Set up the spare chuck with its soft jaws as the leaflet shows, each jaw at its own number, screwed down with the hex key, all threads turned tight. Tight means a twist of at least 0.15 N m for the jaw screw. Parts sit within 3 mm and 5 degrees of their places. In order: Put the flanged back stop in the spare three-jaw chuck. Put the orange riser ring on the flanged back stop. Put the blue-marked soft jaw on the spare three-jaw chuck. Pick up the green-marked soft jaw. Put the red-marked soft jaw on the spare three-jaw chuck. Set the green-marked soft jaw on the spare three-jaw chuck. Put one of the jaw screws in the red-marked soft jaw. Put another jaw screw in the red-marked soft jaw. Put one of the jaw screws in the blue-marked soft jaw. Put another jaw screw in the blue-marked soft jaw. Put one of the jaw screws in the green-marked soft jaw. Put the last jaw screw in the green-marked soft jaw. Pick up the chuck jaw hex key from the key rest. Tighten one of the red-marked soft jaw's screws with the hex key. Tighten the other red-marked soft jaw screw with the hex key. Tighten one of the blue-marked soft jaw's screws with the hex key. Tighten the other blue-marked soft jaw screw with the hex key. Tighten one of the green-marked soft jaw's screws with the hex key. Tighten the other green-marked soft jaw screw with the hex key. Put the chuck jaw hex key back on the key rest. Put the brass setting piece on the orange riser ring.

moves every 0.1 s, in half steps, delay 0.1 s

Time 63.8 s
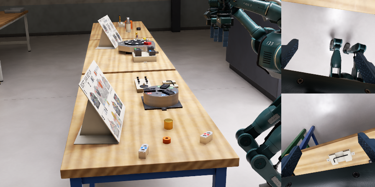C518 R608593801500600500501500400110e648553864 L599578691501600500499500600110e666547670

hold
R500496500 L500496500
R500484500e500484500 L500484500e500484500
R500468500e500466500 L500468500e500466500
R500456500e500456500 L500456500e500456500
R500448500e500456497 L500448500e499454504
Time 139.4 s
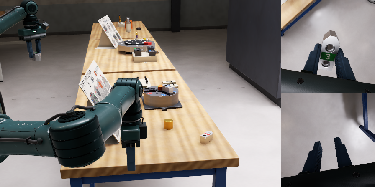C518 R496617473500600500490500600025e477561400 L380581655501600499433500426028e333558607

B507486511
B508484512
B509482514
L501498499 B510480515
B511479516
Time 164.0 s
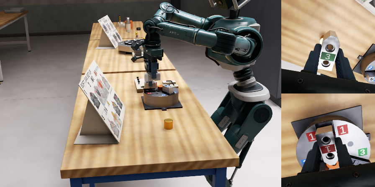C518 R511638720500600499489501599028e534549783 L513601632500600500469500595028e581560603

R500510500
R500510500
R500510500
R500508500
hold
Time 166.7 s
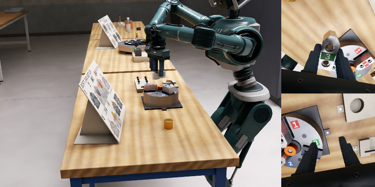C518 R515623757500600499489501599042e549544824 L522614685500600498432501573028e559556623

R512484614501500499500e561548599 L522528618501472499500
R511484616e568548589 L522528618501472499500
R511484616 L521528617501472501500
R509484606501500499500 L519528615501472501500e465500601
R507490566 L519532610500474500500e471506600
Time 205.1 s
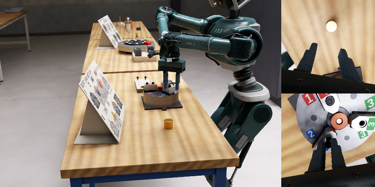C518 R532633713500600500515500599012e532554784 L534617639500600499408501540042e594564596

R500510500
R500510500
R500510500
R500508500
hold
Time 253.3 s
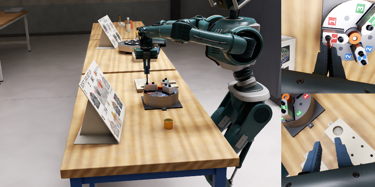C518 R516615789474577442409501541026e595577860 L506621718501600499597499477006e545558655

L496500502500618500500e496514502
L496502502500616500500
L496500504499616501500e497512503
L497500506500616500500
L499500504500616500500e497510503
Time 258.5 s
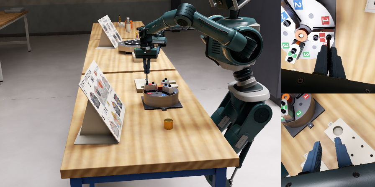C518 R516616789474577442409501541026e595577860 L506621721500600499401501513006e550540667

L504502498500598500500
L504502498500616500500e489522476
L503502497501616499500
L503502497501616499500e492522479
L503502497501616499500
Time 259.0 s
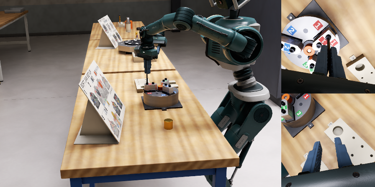C518 R516616789475577442409501541026e595577860 L507621720500600499459501591006e548545661

L503502497500616500500e492522485
L501502496500616500500
L500502494499616499500e492522490
L498502496499616499500
L497502497500616500500e494522492
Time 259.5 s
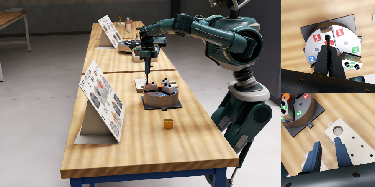C518 R516616789474577442409501541026e595577860 L507621719500600499554501584006e546551657

L496502496500616500500
L496502496500616500500e494520495
L496502499499616499500
L494502500499616499500e494518500
L494502500500616500500
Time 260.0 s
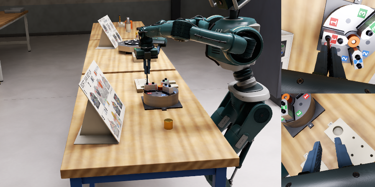C518 R516615789474577442409501541026e595577860 L506621718501600499598499480006e545557656

L496502502500616500500e497512500
L496502502500616500500
L496502504500616500500
L496500504501616501500e497512500
L497500506501616501500
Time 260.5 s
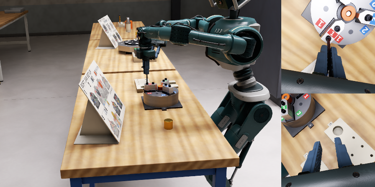C518 R516616789475577442409501541026e595577860 L505621719501600499537498407006e544561656

L497500506500616503500
L500500506501616501500e497508503
L500498506501610501500
L499494504501568501500
L499488501501524501500
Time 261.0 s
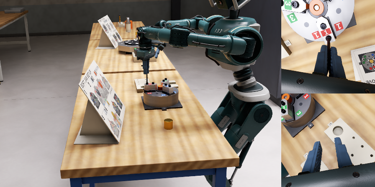C518 R516616789475577442409501541026e595577860 L505621720500600498439499421006e543564656

L499488501
hold
hold
L499494499500450500500e501490501
L498488496500402500500
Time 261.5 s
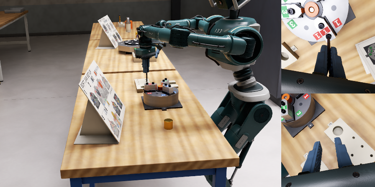C518 R516616789474577442409501541026e595577860 L505620720500600499439499421006e543562656

L500488494500386500500e504480498
L501490493500384500500e506478497
L500488494500382500500e506478500
L501488496500382500500e506482500
L504488496500384500500e506480500
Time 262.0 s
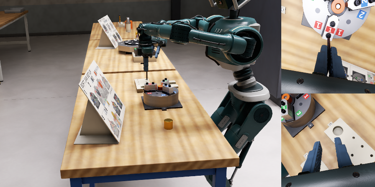C518 R516616789475577442409501541026e595577860 L505616718500600499552499415006e545557656

L506490497500384500500e507478498
L506494497500384500500e506480500
L504498498500382500500
L506500500500382500500e506482503
L504500501500382500500
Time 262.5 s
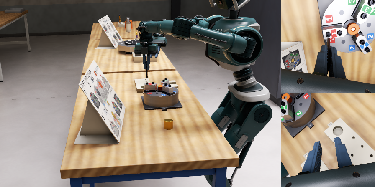C518 R516616789474577442409501541026e595577860 L506615718500600499600499497006e546552656

L504498504500384500500e507478507
L504500504500384500500
L504500504501382501500e508476510
L503500503501382501500
L502498504500382500500e509474514
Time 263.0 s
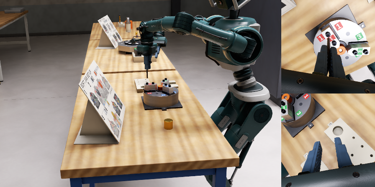C518 R516616789475577442409501541026e595577860 L508615719500600499547501588006e548546658

L500500506500384500500
L497500506500384500500e509476519
L496500504500384500500
L496500504500384500500e511478521
L497500503501384501500
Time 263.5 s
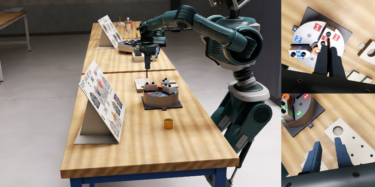C518 R516616789475577442409501541026e595577860 L507615720501600499434501575006e551540664

L496498502500382503500
L496500502499390501500e505492513
L496500502500432500500
hold
L500500500500496500500
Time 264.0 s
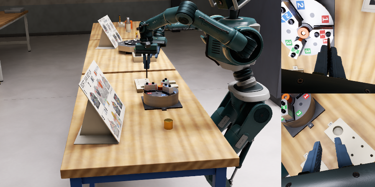C518 R516616789475577442409501541026e595577860 L506614721500600499400500510006e552538666

hold
hold
L500520500
L501536501
L501530501
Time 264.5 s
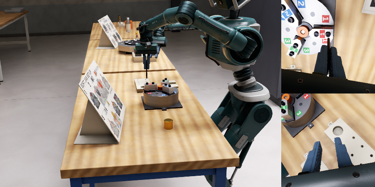C518 R516616789474577442409501541026e595577860 L506619721500600499400500509006e551539667

L500514500
L501508499
L499508499
hold
L500504500
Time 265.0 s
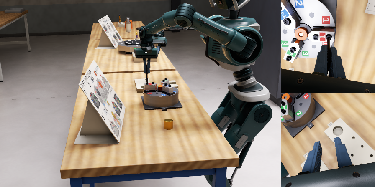C518 R516615789474577442409501541026e595577860 L506621721500600499400500509006e550540667

hold
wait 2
L501502501
L500502503
L499502501
L497502500
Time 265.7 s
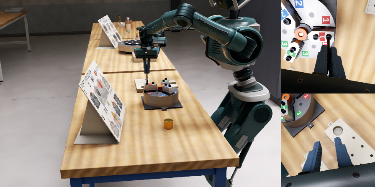C518 R516616789474577442409501541026e595577860 L506621721500600498400500509006e550540667

L497502497
L498502496
L500502494
L501502496
L503502497
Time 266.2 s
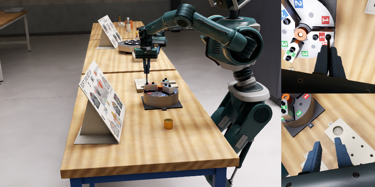C518 R516616789474577442409501541026e595577860 L506621720500600499400500509006e550540666

L504502501
L503502503
L502502504
hold
L500504503
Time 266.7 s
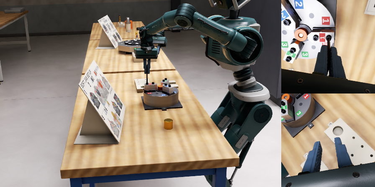C518 R516616789474577442409501541026e595577860 L507621720499600498400500509006e550540667

L499506501
hold
hold
hold
L501498501501548499500e497506492
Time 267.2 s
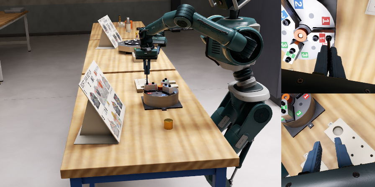C518 R516616789475577442409501541026e595577860 L506622720500600498401500514006e550541667

L503498500501596499500
L504498498503612500500e492518476
L504498498503612500500
L503498500501612499500
L501498499501612499500e492522485
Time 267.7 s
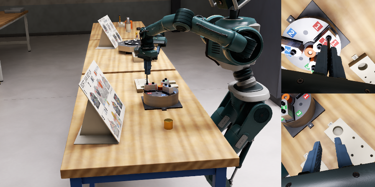C518 R516616789475577442409501541026e595577860 L507622720500600499453501588006e548546661

L501498499501612499500
L501498499500614500500
L499498499500614500500e494520486
L499500499501612499500
L499500499503612500500e495518487
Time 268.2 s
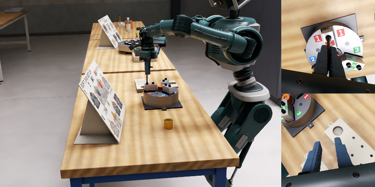C518 R516615789474577442409501541026e595577860 L507622719500600498563501577006e546552658

L497500500503614500500
L496500502501614499500e497516494
L496500502501614499500
L497500503500612500500
L497500503501612501500e496516496
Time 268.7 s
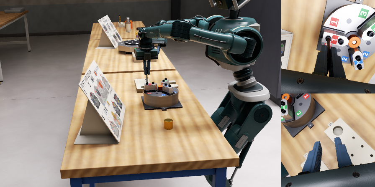C518 R516616789475577442409501541026e595577860 L506622718500600498600499492006e545557656

L497500503501614499500
L496500504501614499500e497514500
L496500504501612499500
L499500504501606501500
L499500504501580501500e499506499
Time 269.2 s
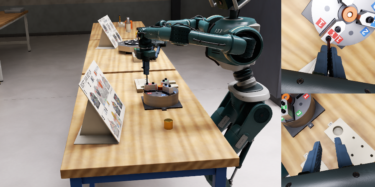C518 R516616789475577442409501541026e595577860 L505622719500600498543498410006e544562656

L499500504501550501500
L499500501501534499500
L499498501501532499500
L500498503501532501500
L500498503501532501500
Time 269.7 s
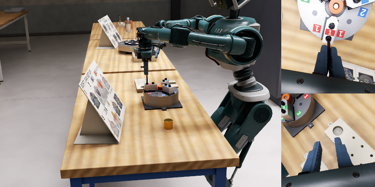C518 R516616789475577442409501541026e595577860 L505622719500600498502498400006e543562656

L500498503501532501500
L500500503500530500500
L500500503500530500500e500498503
L500500503500532500500
L500500503501532501500
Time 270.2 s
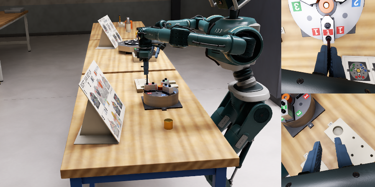C518 R516616789475577442409501541026e595577860 L505622719500600498475498403006e543563656

L500500503503532500500
L499500501503532500500
L499498504501532499500
L499498504500532500500
L500498503501530501500e501494499
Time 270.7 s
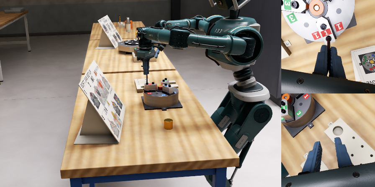C518 R516616789475577442409501541026e595577860 L505622720501600498445498417006e543564657

L500500503503530503500
L500500503503532500500
L500500503501532499500
L500500503501530501500
L500500503501518501500
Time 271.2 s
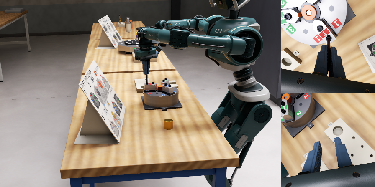C518 R516616789474577442409501541026e595577860 L506622720500600498425499434006e543565656

hold
hold
L499492501
L500486500501492501500
L499484499501454501500
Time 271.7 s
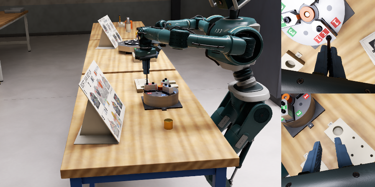C518 R516616789474577442409501541026e595577860 L506620720500600499427499431006e543564656

L497488494500414500500e503484500
L497488494500398500500e504476501
L498488496500396500500e504482498
L500488494500394500500e504484498
L500488494500394500500e504484498
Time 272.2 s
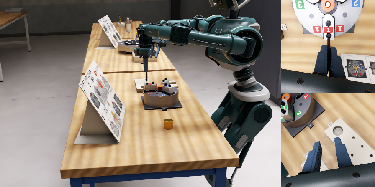C518 R516616789475577442409501541026e595577860 L505617719500600499515499401006e544559656

L501488496500394500500e504484498
L504490496500394500500e504482498
L504494496500394500500e506480500
L503498497500394500500
L504500498500392500500
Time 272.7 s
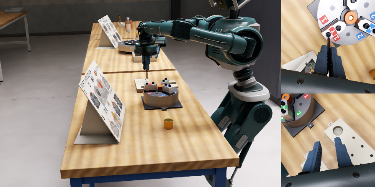C518 R516616789475577442409501541026e595577860 L506615718500600499592499460006e545555655

L506500500500394500500e506480503
L506498500500394500500
L504498501500394500500
L504500501500394500500e506482505
L504502501500402500500
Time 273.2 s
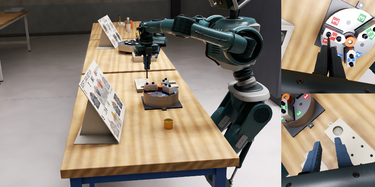C518 R516616789475577442409501541026e595577860 L507615718500600499588500548006e547550656

L503500503501440501500
L501500501500478500500
hold
hold
L499520499
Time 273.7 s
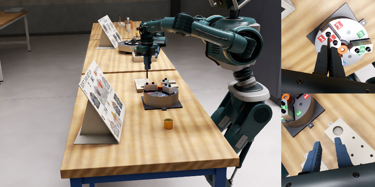C518 R516616789475577442409501541026e595577860 L507615718500600499572501570006e547549657

L500538497
L501532499e497510497
L500512500501500501500
L500506500
L500508500
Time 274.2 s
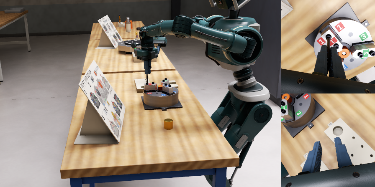C518 R516615789474577442409501541026e595577860 L507621718500600499572501570006e546552656

L500506500
hold
hold
L501500499499518499500
L499500499499534499500
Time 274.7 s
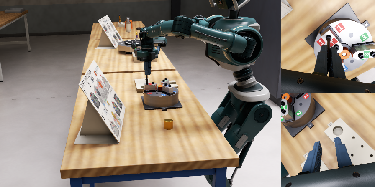C518 R516616789475577442409501541026e595577860 L507622718500600499575501566006e546552656

L499500499500540497500
L500500497501542499500e500502497
L500500497500542500500
L500500500500540500500
L500500500499540499500
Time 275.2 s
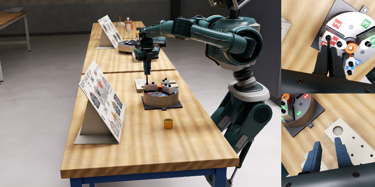C518 R516616789475577442409501541026e595577860 L507622718500600500596500529006e546554656

L500500500499540499500
L500500500500540500500
L499500499500540500500
L499500499500540500500e499502501
L500500500499540499500
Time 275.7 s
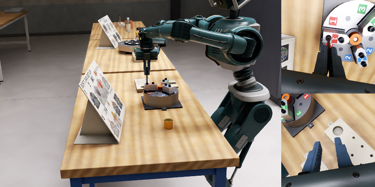C518 R516616789474577442409501541026e595577860 L506622718500600499600500491006e545556655

L500500500499542499500
L500500500500542500500
L500500500501540499500
L500500500500540497500
L500500500499540499500e500502500
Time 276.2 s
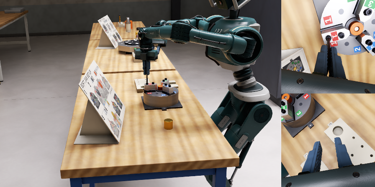C518 R516616789475577442409501541026e595577860 L506622718500600499590499457006e544558655

L500500500500540500500
L500500500500540500500
L500500500499540499500
L500500500499542499500
L500500500499542499500e500500503
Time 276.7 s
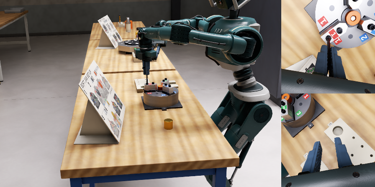C518 R516616789475577442409501541026e595577860 L505622718500600499567499425006e544560655

L500500500500540500500
L500500500500540500500
L500500500499540499500
L500500500499540499500
L500500500499540499500
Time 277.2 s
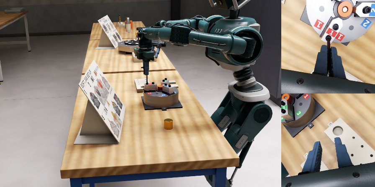C518 R516616789475577442409501541026e595577860 L505622719500600499533499406006e544561655

L500500500499540499500e500500503
L501500501499540499500
L501500501500540500500
L503500500500540500500
L501500499499540499500
